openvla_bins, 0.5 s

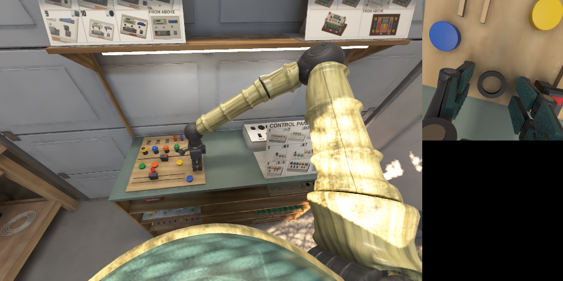R -77 127 783, 0 72 70, -11 -69 71, 59. Base. Head -10 44. Camera 1518, 0 -72 -69

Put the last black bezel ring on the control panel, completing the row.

129 128 129 128 128 128 135 128 128 128 128 128
